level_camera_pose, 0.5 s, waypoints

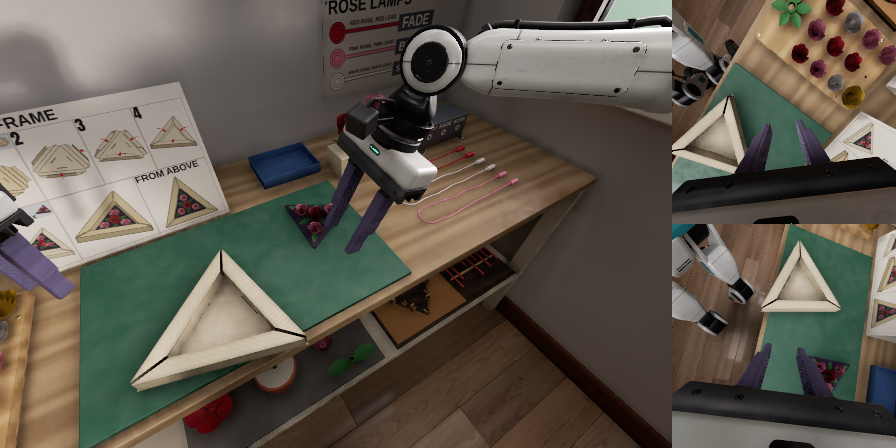R 12 346 317, -35 93 -8, -56 -14 82, 47. L -413 363 235, 0 100 0, -97 0 25, 46. Base. Head -6 46. Camera 1273, 0 72 70, 100 0 0
R503586329465593492444486582047 L397591309500600500403500525046 B500500500 E500500

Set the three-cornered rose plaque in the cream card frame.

R495586351488598514412483544047
